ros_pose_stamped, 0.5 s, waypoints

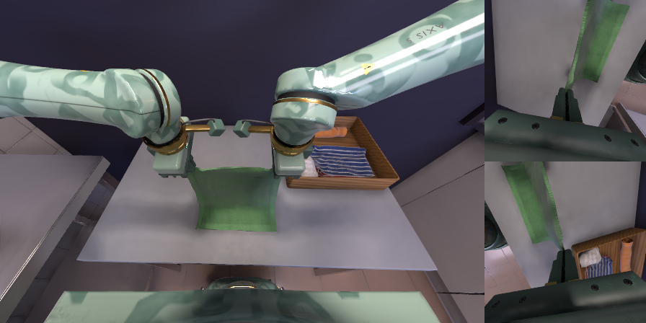R 385 -86 1016, 22 -3 -97, 97 -1 22, 3. L 388 128 1015, 23 0 -97, -97 0 -23, 3. Base. Head 0 52. Camera 153 0 1337, 62 0 -79, 0 -100 0
right_pose: {position: {x: 0.3850, y: -0.0857, z: 1.0155}, orientation: {x: 0.706, y: 0.699, z: 0.069, w: 0.090}}
right_gripper: {position: 0.0026}
left_pose: {position: {x: 0.3881, y: 0.1281, z: 1.0152}, orientation: {x: -0.702, y: 0.703, z: -0.079, w: 0.081}}
left_gripper: {position: 0.0025}
base: {forward: 0.0000, left: 0.0000, turn_left: 0.000}
head: {pan: 0.000, tilt: 0.908}

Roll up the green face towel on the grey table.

right_pose: {position: {x: 0.4465, y: -0.0861, z: 0.9588}, orientation: {x: 0.698, y: 0.689, z: 0.116, w: 0.158}}
right_gripper: {position: 0.0000}
left_pose: {position: {x: 0.4495, y: 0.1294, z: 0.9581}, orientation: {x: -0.692, y: 0.694, z: -0.140, w: 0.140}}
left_gripper: {position: 0.0006}
base: {forward: 0.0000, left: 0.0003, turn_left: 0.000}
head: {pan: 0.002, tilt: 0.907}
